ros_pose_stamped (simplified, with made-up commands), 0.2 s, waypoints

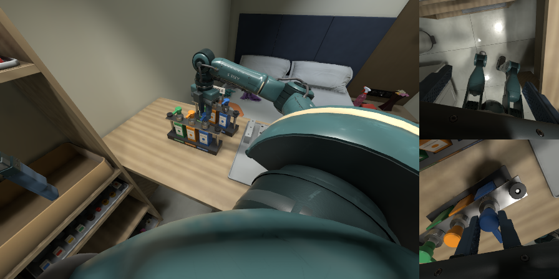R 452 -398 197, 0 0 -100, -100 -2 0, 28. L 334 112 331, 0 0 -100, 0 -100 0, 110. Base. Head -45 45. Camera 87 -58 544, 50 -50 -71, -71 -71 0
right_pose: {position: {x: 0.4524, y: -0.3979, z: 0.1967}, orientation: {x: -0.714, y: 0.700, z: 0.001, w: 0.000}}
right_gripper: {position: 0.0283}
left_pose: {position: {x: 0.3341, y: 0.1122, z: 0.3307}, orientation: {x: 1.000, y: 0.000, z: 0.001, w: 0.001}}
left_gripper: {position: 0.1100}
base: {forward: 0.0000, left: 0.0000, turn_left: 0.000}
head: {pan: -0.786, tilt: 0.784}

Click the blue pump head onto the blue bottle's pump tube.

right_pose: {position: {x: 0.4523, y: -0.3980, z: 0.1863}, orientation: {x: -0.714, y: 0.701, z: 0.001, w: 0.001}}
right_gripper: {position: 0.0192}
left_pose: {position: {x: 0.3344, y: 0.1121, z: 0.3308}, orientation: {x: 1.000, y: 0.000, z: 0.001, w: 0.001}}
base: {forward: 0.0001, left: -0.0001, turn_left: 0.000}
head: {pan: -0.784, tilt: 0.784}
